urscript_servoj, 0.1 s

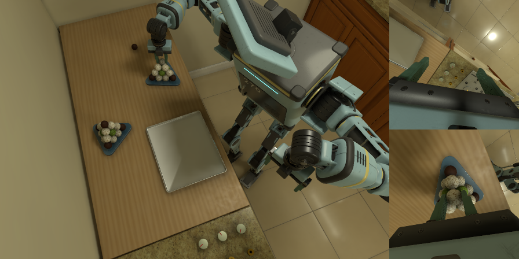R joints 115 113 -95 130 88 -91 -29, 247 -511 101, 0 -1 -100, -72 69 -1, 33. L joints 140 60 -88 114 117 -109 59, 380 293 325, 0 0 -100, 0 100 0, 110. Torso joints 460. Base. Camera 772 315 1151, -32 -35 -88, -74 68 -1
servoj([2.0069, 1.9699, -1.6651, 2.2621, 1.5295, -1.5832, -0.5110]) # right
rq_move(178) # right
servoj([2.4518, 1.0419, -1.5296, 1.9856, 2.0422, -1.9083, 1.0320]) # left
rq_move(0) # left
set_torso([0.460])
set_base([0.000, 0.000, 0.0000])

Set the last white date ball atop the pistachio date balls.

servoj([1.9939, 1.9700, -1.6844, 2.2614, 1.5128, -1.5548, -0.5105]) # right
rq_move(181) # right
